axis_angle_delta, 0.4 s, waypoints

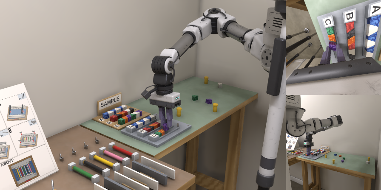R 482 292 54, -11 -3 -99, 96 25 -12, 19. Base. Camera -589 1162 701, 76 -54 -36, -57 -82 1

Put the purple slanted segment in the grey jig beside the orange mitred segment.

position: 0.2 0.0 -1.3; rotation: -0.12 0.96 0.27 1.1; gripper: 1.3
base: 0.0 0.0 0.0
